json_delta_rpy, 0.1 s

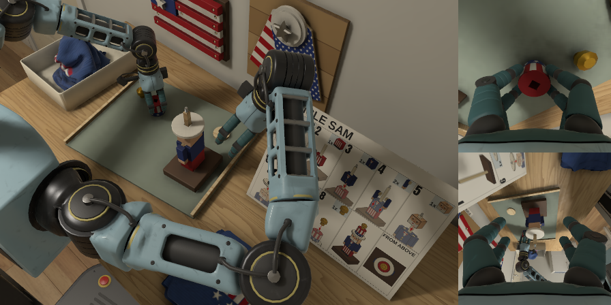R 402 -297 300, 7 37 -93, -99 17 0, 87, tips 19 -52 131, 19 51 131, -19 51 131, -19 -52 132. L 547 91 46, 0 0 -100, 63 78 0, 32, tips 19 24 131, 19 -25 131, -19 -25 131, -19 25 131. Base. Camera -70 -560 935, 51 32 -80, 53 -85 -1

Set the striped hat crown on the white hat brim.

{"left": {"grip": 0.13, "thumb": {"thumb_x": 0.0, "thumb_y": -10.9, "thumb_z": -3.9}, "index": {"index_x": 0.0, "index_y": 16.1, "index_z": -6.9}, "middle": {"middle_x": 0.0, "middle_y": 17.5, "middle_z": -6.8}, "ring": {"ring_x": 0.0, "ring_y": -16.8, "ring_z": -6.9}}}
